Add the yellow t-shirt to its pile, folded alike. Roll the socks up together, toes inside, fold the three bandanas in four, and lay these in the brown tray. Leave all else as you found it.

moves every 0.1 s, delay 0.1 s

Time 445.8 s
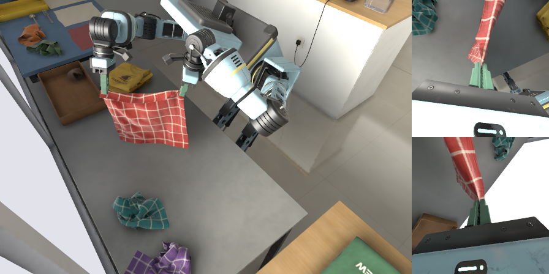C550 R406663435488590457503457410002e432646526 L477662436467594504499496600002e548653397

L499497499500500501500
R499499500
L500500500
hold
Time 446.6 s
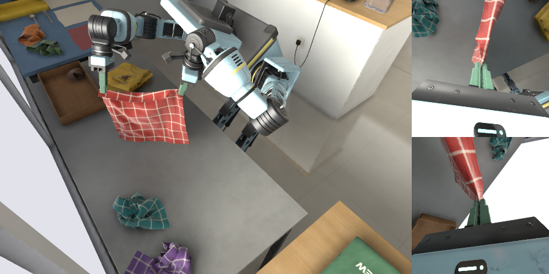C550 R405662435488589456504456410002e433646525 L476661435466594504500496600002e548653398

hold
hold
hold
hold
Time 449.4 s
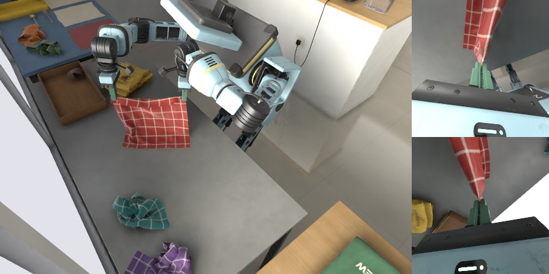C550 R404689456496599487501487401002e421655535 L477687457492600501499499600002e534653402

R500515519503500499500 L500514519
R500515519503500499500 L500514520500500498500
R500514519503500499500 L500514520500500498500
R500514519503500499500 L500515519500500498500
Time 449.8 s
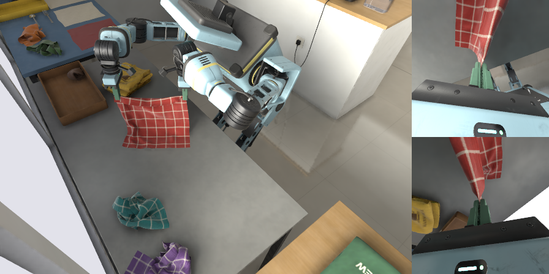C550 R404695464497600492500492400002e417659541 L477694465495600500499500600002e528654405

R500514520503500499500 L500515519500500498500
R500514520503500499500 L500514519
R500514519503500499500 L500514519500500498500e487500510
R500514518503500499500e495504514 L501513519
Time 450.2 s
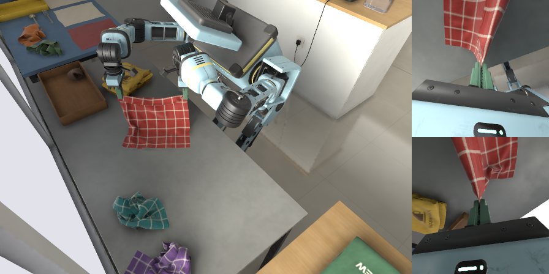C550 R404701473498600496500496400002e413663549 L477700473497600500499500600002e521656409

R500512516503500499500e496503512 L500511516500500499500
R500509513502500499500e497503510 L500509512500500499500
R500507509e498501508 L500507508
R500503505501500500500e499501503 L501504505
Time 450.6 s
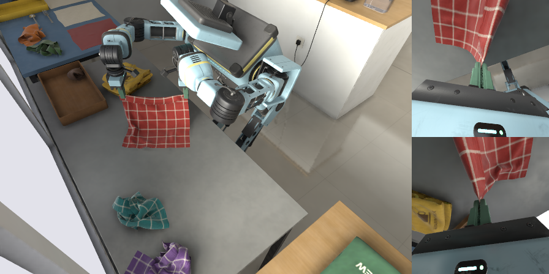C550 R404706479500600500500500400002e411665554 L477705480500600500499500600002e516656413

R501499502
hold
hold
hold
hold
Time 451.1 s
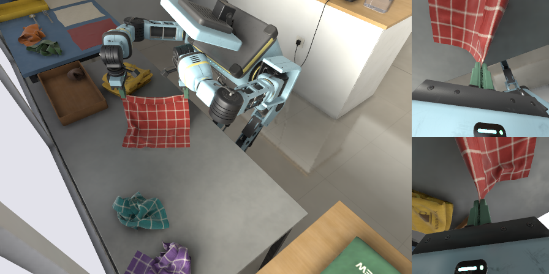C550 R404707480500600500500500400002e411665555 L477705481500600500499500600002e515656414

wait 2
R500500498 L500500498
R500500495 L500500496
R500501491 L501500492
R501501487 L501501488
R501502482 L502502484500501499500
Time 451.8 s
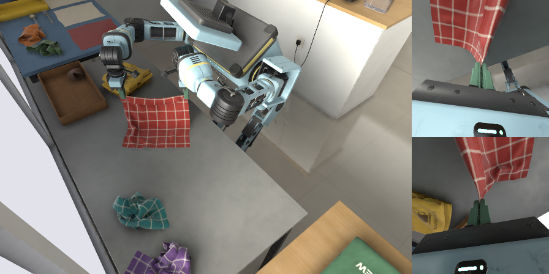C550 R404707478500600500500500400002e412665553 L477705479500600500499500600002e516657413

R501502479 L502502482
R501503479 L502503481
R501504479 L502504481
R501507480 L501506481
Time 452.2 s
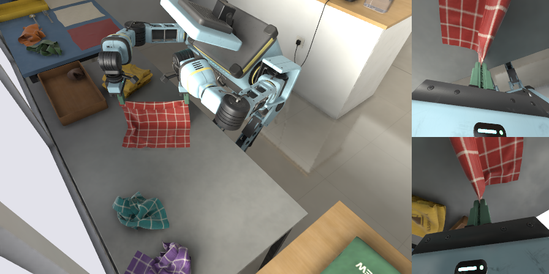C550 R405708470500600500500500400002e414665545 L478706471500600500500500600002e521659408

R500509480 L500509482499500500500
R500512481 L501512483
R500514481 L501514483
R500517482500499500500 L501517484
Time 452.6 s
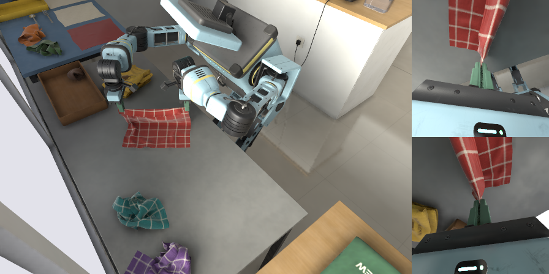C550 R405712461500600500500500400002e418667536 L478710464500600500500500600002e526662404

R501517483 L501518485
R501517484e509506484 L500518485
R500517485e509505485 L500518486
R500518485 L501518486
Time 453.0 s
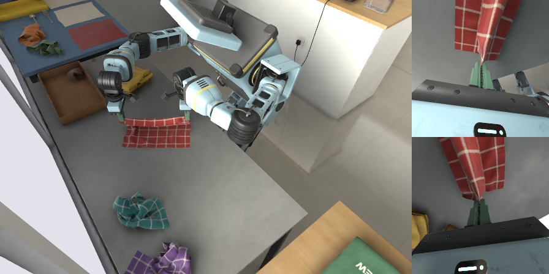C550 R406719454500600501501501400002e422671528 L479717457500600500500500600002e531667400

R500520486 L502519486
R500518487499500500500 L501519486
R501520489 L501521488
R500520492 L500520492
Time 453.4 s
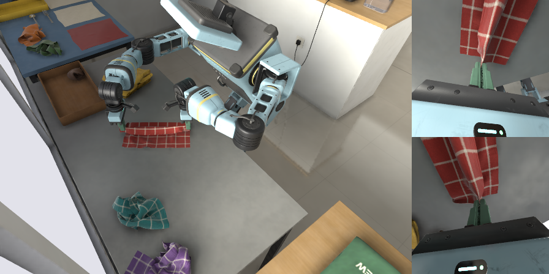C550 R406727448500600500501500400002e426675522 L479726451500600500500500600002e535673398

R500520495500500500500 L500520496e503507498
R500518499 L500518499
R500515500 L500514500
R499510500 L500510500
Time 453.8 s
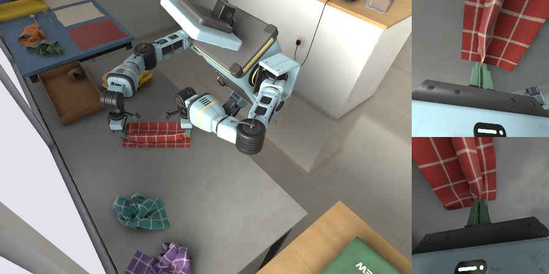C550 R406736446500600500501500400002e428679519 L479734449500600500500500600002e536677397

R500506500 L500506500
hold
hold
hold
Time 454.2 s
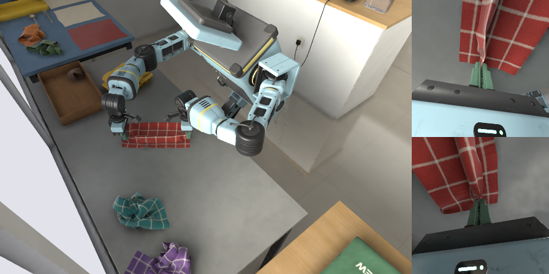C550 R406739446500600500501500400002e428681519 L479737449500600500500500600002e536678397

R500501501 L500501501
R500502502 L500502502
R500503503 L501503503
R501503503500500499516 L501503503500499500516
R501503503 L500503502
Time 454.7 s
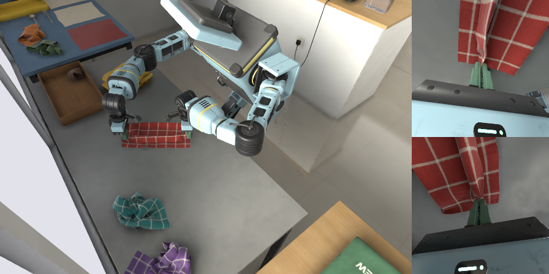C550 R406739446500600500501500400002e427681520 L479738449500600500500500600003e536679397

R500503501 L500503501
R500501498 L500501499
R501500496 L500500497
R500500496 L500500496
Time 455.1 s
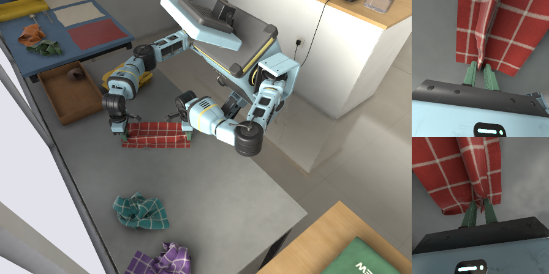C550 R406740447501600500501500400018e427682521 L480739450500600500499500600019e536679397

L500500497
R500500499
hold
hold
hold
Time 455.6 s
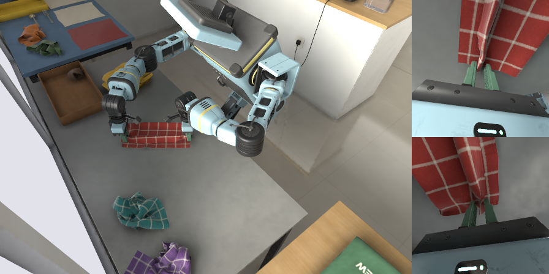C550 R406740446501600500501500400018e428682519 L480739449500600500499500600019e536679397

R500500499 L500500498
R500500497499500501500 L500500497
R500500494498500501500 L500500494
R500500492497500500500 L500500492
R501500490496500500500 L500500489
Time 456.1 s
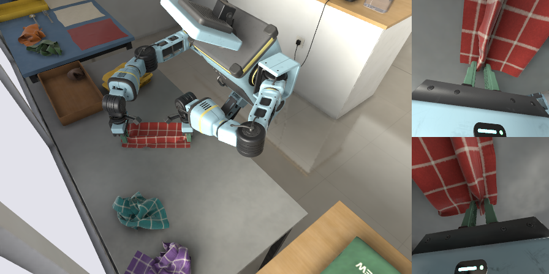C550 R406740444500600499501499400018e429682519 L480739447500600500499500600019e537679396

R501500488495500501500 L500501487
R501499486494500501500 L500501485
R501499486494500501500 L500500483
R501499486494500501500 L499499483
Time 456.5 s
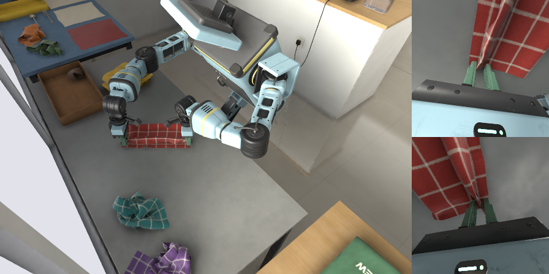C550 R407740439499600492501492400018e430682517 L480739442500600500499500600019e541680395

R501500487495500501500 L500499484500500500518
R501499491496500500500 L501499489
R501497496498500500500 L502498493
R500494500500500500500 L503495496
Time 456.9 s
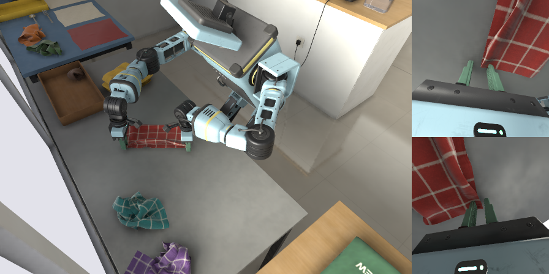C550 R407740434498599484501484401018e431683516 L480739435500600500499500600037e545680394

R500492501502500500500 L503492497
R500489502502500500500 L503488498e505492498
R501486503502500500500e500488499 L503485498e504490498
R501483504502500500500 L504483500e506490498
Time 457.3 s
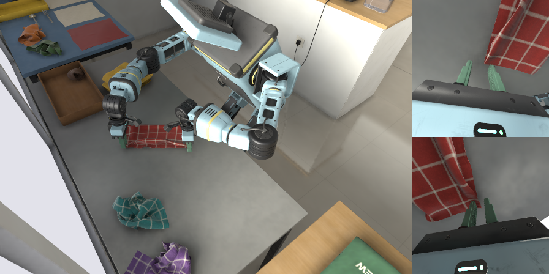C550 R407736434498599486501486401018e431681516 L481735434500600500499500600037e547678393

R501482505502500500500 L504481501
R502485506502500500500 L503483501
R501486505502500500500 L502486502
R501490504 L502491501
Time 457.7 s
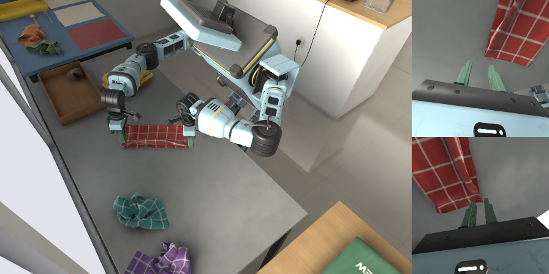C550 R408729436498599488501488401018e431676516 L483728434500600500499500600037e548674393

R501495503 L501494501
R500498501
R500499500 L500499500
hold
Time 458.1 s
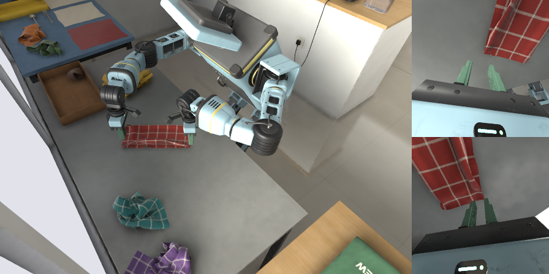C550 R408726438498599489501489401018e430675517 L483725435500600500499500600037e548672393

L500500500
R500500500500500500497 L499500501501500500497
R500500501
R500501502 L498501503500500500497
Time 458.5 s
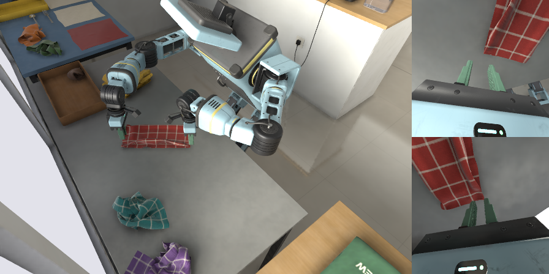C550 R408726438498599489501490401015e430675517 L483725435500600500499500600033e548673393

R501502504501500499500 L496502506
R501502506502500499500 L494502509500500500497
R501503508502500500500 L492503511
R502504510502500500500 L490503514500500501497
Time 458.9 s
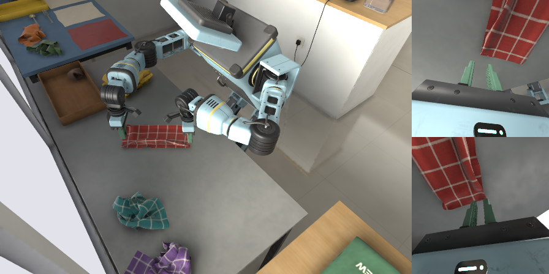C550 R408727439499600491501491400015e429675518 L481725437500600500499500600027e546673394

R503505512503500499500 L490504516
R504505512 L490505516500500500497
R504506512502501500500 L491506515e482499508
R504507513503500500500 L491506516500500500497
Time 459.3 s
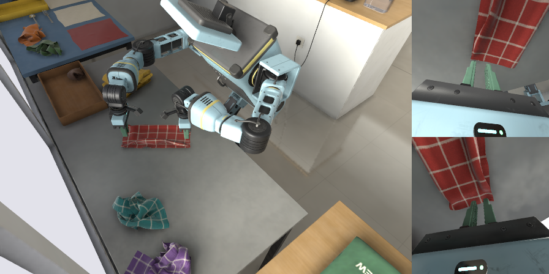C550 R410729444500600494501494400015e426676522 L477727443500600500499500600021e539674396

R505507513503500499500 L491506516
R505507513503500499500 L492507515
R505506513 L493507515
R505507514502500500500 L493507516
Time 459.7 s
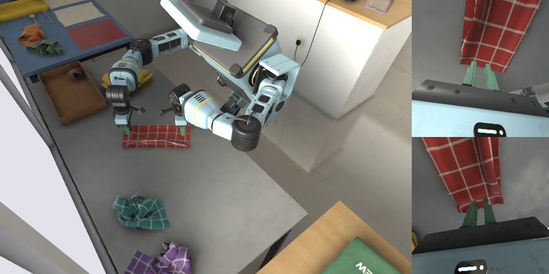C550 R412731449500600498501498400015e423677526 L473730450500600500499500600018e532674399

R506508515 L492508517
R508509516 L493509517500500500497
R507510514 L495510515
R505511510e495502509 L497510512
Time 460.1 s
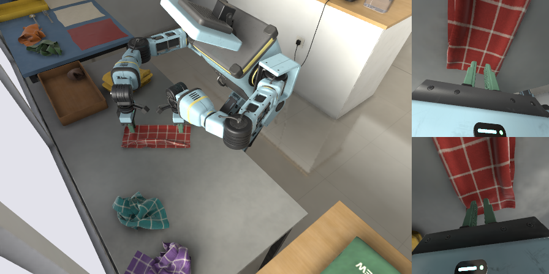C550 R414735456500600500501500400015e419679533 L470733457500600500499500600018e525676403

R503511505 L498510506
R501510502 L499509502
R500508501 L500508500
R500505500 L500505500
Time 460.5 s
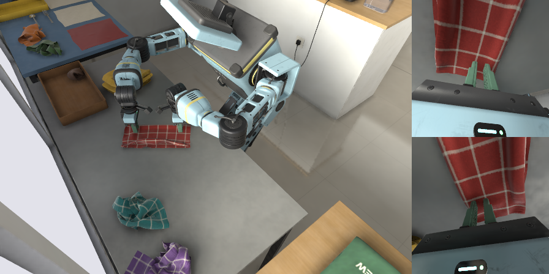C550 R416739459500600500501500400015e417680535 L469738460500600500499500600015e522679404

R500503500 L500502500
hold
hold
hold
hold
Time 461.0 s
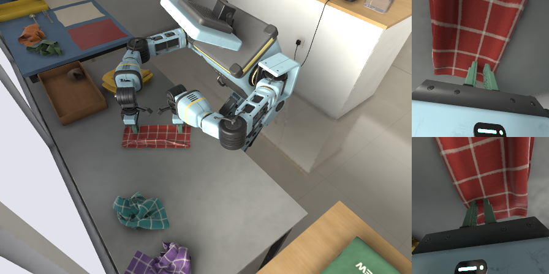C550 R416741459500600500501500400015e417681535 L469739460500600500499500600015e522679404

R500500501
R500500502 L500500501
R499500503 L500500503
R500500503 L500500504
R500500505 L500500505
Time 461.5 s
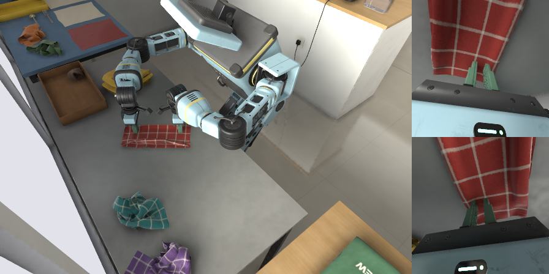C550 R415741460500600500501500400015e417681536 L469739461500600500499500600015e522679405

R500500506 L500500506
R500500507 L500500507
R500500507 L501500507e495496504
R499500506 L501500506
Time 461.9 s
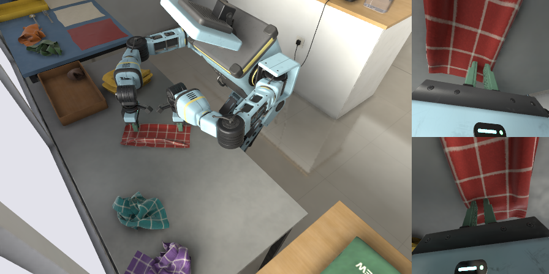C550 R416741462500600500501500400015e416681539 L469739464500600500499500600015e520679406

R499500506 L500500506
R500500505 L500500505
R500500504 L500500504
R500500503 L500500503
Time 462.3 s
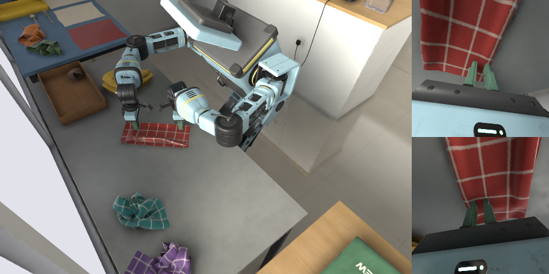C550 R415741465500600500501500400015e414681541 L469739466500600500499500600015e519678407

R500500502
L500500501
hold
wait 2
R500498500 L501498500
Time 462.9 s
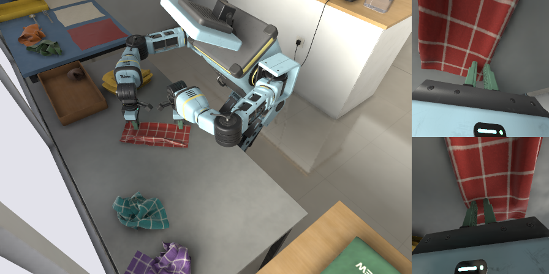C550 R415741465500600500501500400015e414681542 L469739467500600500499500600015e518679407

R499496501 L501496500
R499492501 L501492500
R499488501 L502489501499500500521
R498485500 L503486500
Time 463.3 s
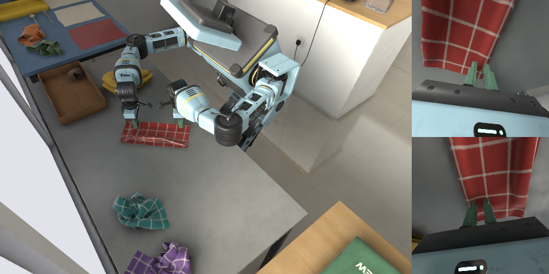C550 R415738466500600500501500400015e414680542 L470736467500600500499500600015e519678407

R497483499 L504484498
R497482496 L505483495
R496483493e503489493 L506484493
R495485490e505488488 L506485489
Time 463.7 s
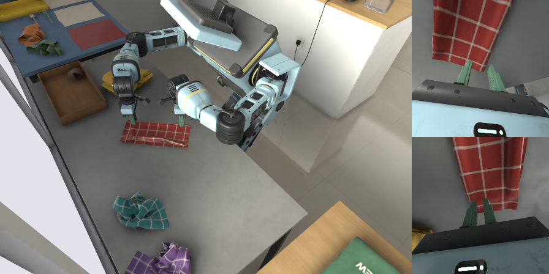C550 R414731464500600500501500400015e414677542 L472730466500600499499501600036e520674406

R494486488 L507486486
R494489488 L507488487
R495492490 L506492489
R497495492 L504494491
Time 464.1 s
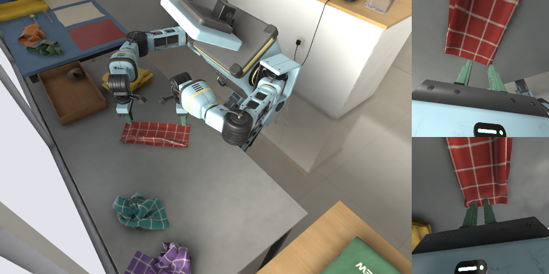C550 R411726460500600500501500400015e417673537 L475724460500600500499500600036e525671403

R498497495 L502497494
L501499497
hold
R500500500
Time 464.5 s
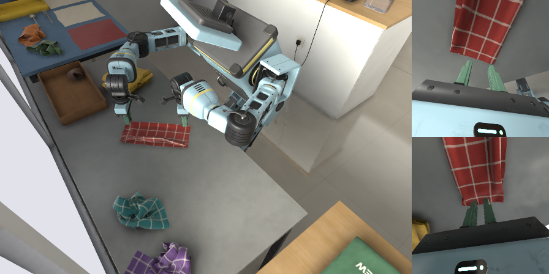C550 R410724458500600500501500400015e418673534 L475723458500600499499501600036e528671402

hold
R500500500500500500513 L500500500501501500496
R502500501500501500500
R505500502500503500500 L501500498500503500500
R509500505500506500500 L501500496500506500500
